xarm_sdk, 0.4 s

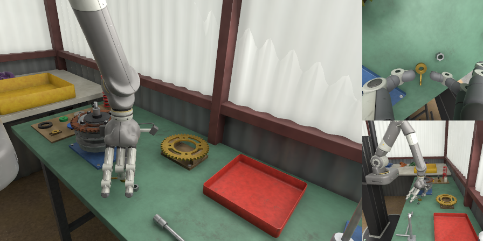R 418 -35 772, -7 -8 -99, -61 -79 11, 32, tips 0 -29 158, 30 123 159, 0 26 160, -30 124 158. Base. Camera 140 -581 1243, 61 66 -44, 75 -66 5
arm.set_servo_cartesian([418.4, -34.7, 772.3, 173.8, 0.1, -37.9])
arm.set_gripper_position(177)
arm.move_thumb(0.0, -28.7, 157.8)
arm.move_index(30.3, 123.0, 158.6)
arm.move_middle(0.0, 26.4, 160.3)
arm.move_ring(-30.3, 123.8, 157.7)
base.move(0.0, 0.0, 0.0)

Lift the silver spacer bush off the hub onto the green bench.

arm.set_servo_cartesian([419.7, -16.2, 857.3, 174.4, 0.1, -36.3])
arm.set_gripper_position(171)
arm.move_thumb(0.0, -28.3, 157.9)
arm.move_index(30.3, 125.0, 156.6)
arm.move_middle(0.0, 26.2, 160.4)
arm.move_ring(-30.3, 124.8, 156.7)
base.move(0.2, 0.0, 0.0)
